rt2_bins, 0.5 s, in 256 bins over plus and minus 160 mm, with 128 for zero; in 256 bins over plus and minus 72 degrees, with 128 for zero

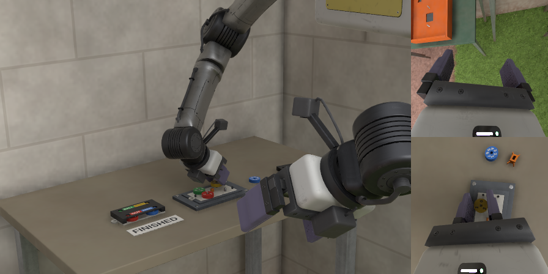R 168 -448 43, -65 -36 -67, -49 87 0, 28. L 395 281 263, 35 -68 -65, -92 -12 -37, 94. Base. Camera 728 868 566, -36 -89 -28, -92 38 -3

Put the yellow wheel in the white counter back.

0 128 128 124 128 128 128 200 128 128 128 128 128 128 0 128 128 128
